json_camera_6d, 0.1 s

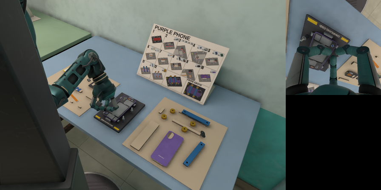R -165 61 900, -6 73 68, -82 -42 38, 13, tips 0 -15 136, 13 8 137, -13 7 136. Base. Camera 719, 6 -73 -68
{"arm": {"position": [-0.165, 0.061, 0.900], "rotation": [-0.563, 0.541, -0.625, -0.824, -0.420, 0.380], "gripper": 0.013, "thumb": [0.000, -0.015, 0.136], "index": [0.013, 0.008, 0.137], "middle": [-0.013, 0.007, 0.136]}, "base": [0.000, 0.000, 0.000]}

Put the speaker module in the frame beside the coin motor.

{"arm": {"position": [-0.181, 0.031, 0.916], "rotation": [-0.482, 0.578, -0.658, -0.874, -0.366, 0.318], "gripper": 0.022, "thumb": [0.000, -0.019, 0.137], "index": [0.017, 0.009, 0.137], "middle": [-0.017, 0.009, 0.136]}, "base": [0.000, 0.000, 0.000]}
